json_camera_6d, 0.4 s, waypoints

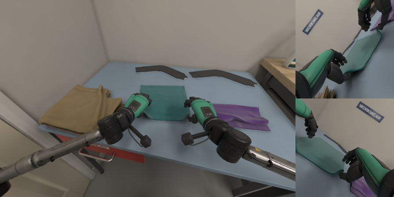R 175 56 487, -5 22 97, -6 -97 22, 36, tips 15 21 124, 21 72 125, 4 72 125, -13 72 122, -27 74 109. L -15 45 511, 12 21 97, -51 85 -13, 36, tips 15 -21 124, 21 -72 125, 4 -72 126, -12 -72 121, -28 -74 109. Base. Head 8 30. Camera 1222, -3 -74 -67
{"right": {"position": [0.175, 0.056, 0.487], "rotation": [-0.997, 0.049, -0.067, -0.062, -0.974, 0.216], "gripper": 0.036, "thumb": [0.015, 0.021, 0.124], "index": [0.021, 0.072, 0.125], "middle": [0.004, 0.072, 0.125], "ring": [-0.013, 0.072, 0.122], "little": [-0.027, 0.074, 0.109]}, "left": {"position": [-0.015, 0.045, 0.511], "rotation": [0.853, 0.478, -0.208, -0.508, 0.852, -0.127], "gripper": 0.036, "thumb": [0.015, -0.021, 0.124], "index": [0.021, -0.072, 0.125], "middle": [0.004, -0.072, 0.126], "ring": [-0.012, -0.072, 0.121], "little": [-0.028, -0.074, 0.109]}, "base": [0.000, 0.000, 0.000], "head": [0.139, 0.523]}

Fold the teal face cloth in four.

{"right": {"position": [0.171, 0.073, 0.461], "rotation": [-0.997, 0.048, -0.067, -0.062, -0.973, 0.220], "gripper": 0.045, "thumb": [0.015, 0.017, 0.125], "index": [0.021, 0.077, 0.125], "middle": [0.004, 0.077, 0.125], "ring": [-0.013, 0.077, 0.122], "little": [-0.027, 0.079, 0.109]}, "left": {"position": [-0.021, 0.058, 0.489], "rotation": [0.850, 0.481, -0.215, -0.513, 0.849, -0.128], "gripper": 0.045, "thumb": [0.015, -0.017, 0.124], "index": [0.021, -0.077, 0.125], "middle": [0.004, -0.077, 0.126], "ring": [-0.012, -0.077, 0.121], "little": [-0.028, -0.079, 0.109]}, "base": [0.000, 0.000, 0.000], "head": [0.139, 0.523]}
